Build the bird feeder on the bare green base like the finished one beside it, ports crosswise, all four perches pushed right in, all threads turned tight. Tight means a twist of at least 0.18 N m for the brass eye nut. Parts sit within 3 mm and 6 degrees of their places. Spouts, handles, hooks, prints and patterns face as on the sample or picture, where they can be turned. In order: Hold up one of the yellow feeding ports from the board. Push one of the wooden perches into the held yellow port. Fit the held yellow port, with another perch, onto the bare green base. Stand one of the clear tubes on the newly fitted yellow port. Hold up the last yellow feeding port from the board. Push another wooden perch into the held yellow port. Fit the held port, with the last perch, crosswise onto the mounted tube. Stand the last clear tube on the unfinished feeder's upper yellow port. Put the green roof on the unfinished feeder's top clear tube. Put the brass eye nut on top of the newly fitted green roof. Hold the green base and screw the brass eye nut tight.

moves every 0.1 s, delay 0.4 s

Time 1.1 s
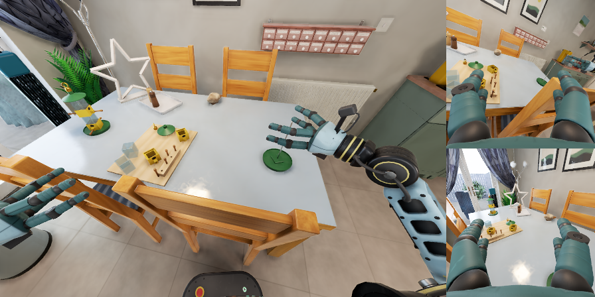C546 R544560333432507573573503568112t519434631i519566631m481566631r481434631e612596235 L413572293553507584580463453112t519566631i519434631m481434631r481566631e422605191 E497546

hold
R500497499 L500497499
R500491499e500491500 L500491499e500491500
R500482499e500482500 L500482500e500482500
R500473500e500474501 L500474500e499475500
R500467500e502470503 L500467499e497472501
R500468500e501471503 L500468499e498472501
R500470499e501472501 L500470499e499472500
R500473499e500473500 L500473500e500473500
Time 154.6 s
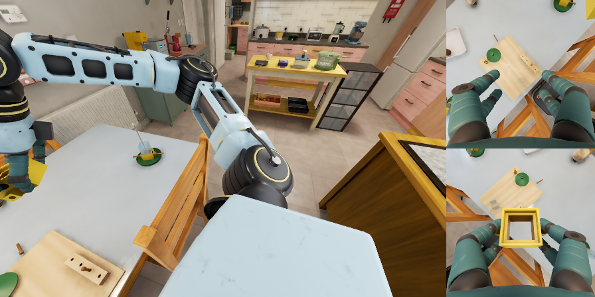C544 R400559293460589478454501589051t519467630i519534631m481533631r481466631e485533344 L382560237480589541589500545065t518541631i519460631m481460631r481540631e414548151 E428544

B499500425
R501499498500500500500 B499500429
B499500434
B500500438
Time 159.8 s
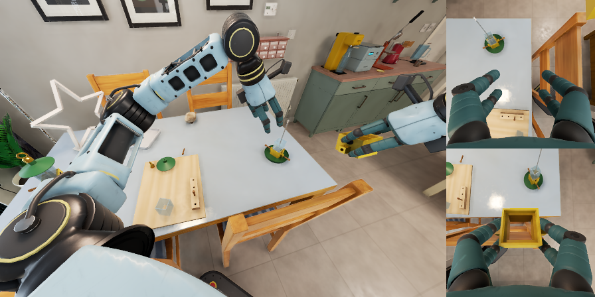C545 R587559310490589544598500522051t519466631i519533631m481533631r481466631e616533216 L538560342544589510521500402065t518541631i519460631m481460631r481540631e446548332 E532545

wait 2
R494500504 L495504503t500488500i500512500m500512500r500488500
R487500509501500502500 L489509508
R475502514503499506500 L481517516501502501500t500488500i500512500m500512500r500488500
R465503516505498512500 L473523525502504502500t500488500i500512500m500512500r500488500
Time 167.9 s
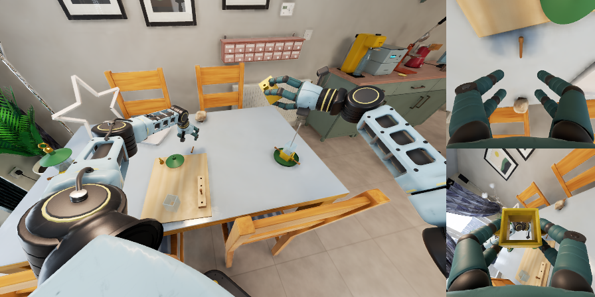C545 R541551366424514563552571547051t519466631i519533631m481533631r481466631e589559256 L452640418503591540400500507051t518534631i519466631m481467631r481533631e426567325 E534545

L500500498
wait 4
R500501497 L500500498
R500508497e498507501 L500507498e503510501
R500517498e498515501 L500516498e504518501
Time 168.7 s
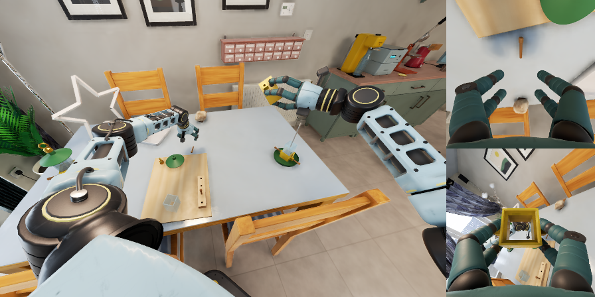C545 R541551366424514563552571547051t519466631i519533631m481533631r481466631e589559256 L451640418503591540400500507051t518534631i519466631m481467631r481533631e426567325 E534545

R500525498e498523501 L500525498e505525501
R500526498e498525502 L501526498e505526502
R500526498e498525501 L501525498e504526501
R501520498e498521502 L501519498e502523501
Re497515502 L500511498e501518501
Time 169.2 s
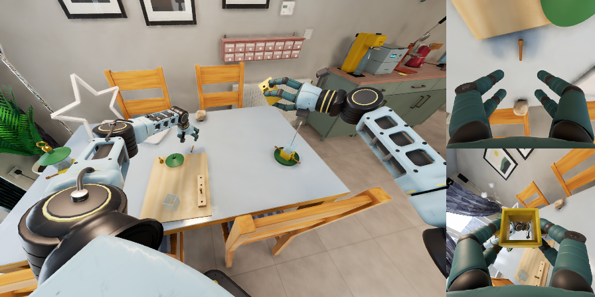C545 R541552366424514563552571547051t519466631i519533631m481533631r481466631e589560256 L451641418503591540400500507051t518534631i519466631m481467631r481533631e427568325 E534545

L500504498e501510502
hold
hold
R500499497
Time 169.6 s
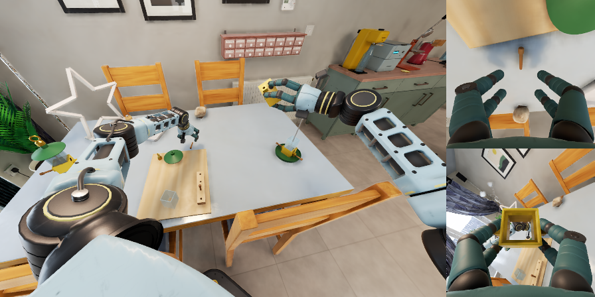C545 R541552366424514563552571547051t519466631i519533631m481533631r481466631e589560255 L452641417503591540400500507051t518534631i519466631m481467631r481533631e426568325 E534545

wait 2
Lt500502501i500498501m500498501r500503501
Lt500510502i500490502m500489502r500511502
Lt500521502i500478502m500477502r500523502
Lt500526500i500472500m500471500r500528500
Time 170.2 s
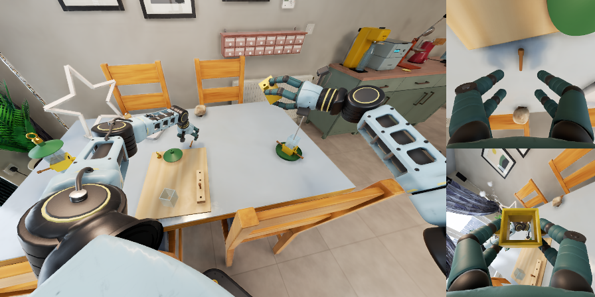C545 R541551366424514563552571547051t519466631i519533631m481533631r481466631e589559256 L451640417503591540400500507051t518534631i519466631m481467631r481533631e426567325 E534545

Lt500522498i500476498m500476498r500524498
Li500486498m500486497
hold
hold
Li500501500m500500499r500500499
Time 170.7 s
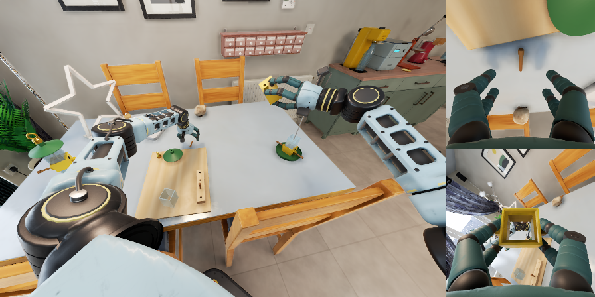C545 R541551366424514563552571547051t519466631i519533631m481533631r481466631e589559256 L451640417503591540400500507097t518557633i519444633m481444634r481556633e426567325 E534545

L500500498t500488500i500512500m500512500r500488500
L500501498500499500500
L500501498t500489500i500510500m500512500r500489500
L500501498t500489499i500510499m500511499r500490499
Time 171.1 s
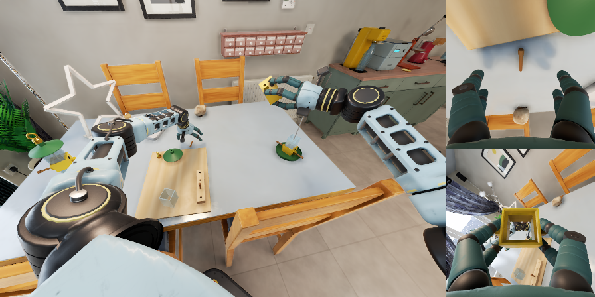C545 R541551366424514563552571547051t519466631i519533631m481533631r481466631e589559256 L451640417503591540400500507112t518565631i519434631m481434631r481566631e426567325 E534545

L500501498500499500500t500489496i500510499m500511498r500490499
L500501498t500488491i500510495m500511492r500489494
L500501499500499500500t500482483i500512488m500515486r500487488
L500501499t500485484i500517482m500516483r500483482
